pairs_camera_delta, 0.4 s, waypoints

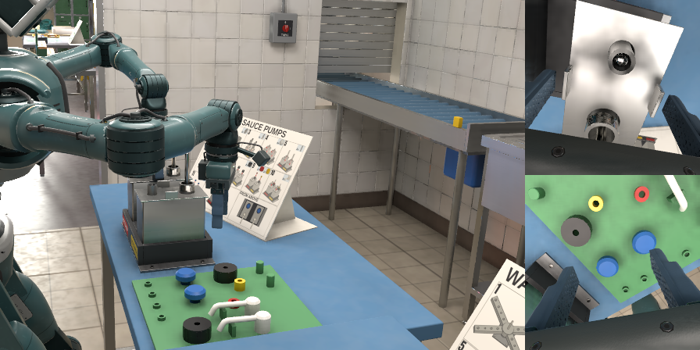R -87 83 1285, -5 96 27, -7 27 -96, 72. L -277 -19 1605, -3 96 28, -34 -27 90, 107. Base. Camera 623, 4 -96 -28

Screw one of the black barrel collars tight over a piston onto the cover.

R: position x=+6 y=+62 z=+63 rotation rx=-0.1 ry=+4.9 rz=+1.1 | L: position x=-9 y=-60 z=+10 rotation rx=-0.6 ry=+14.1 rz=+5.1 | base forward=+0 left=+0 turn_left=+0.0
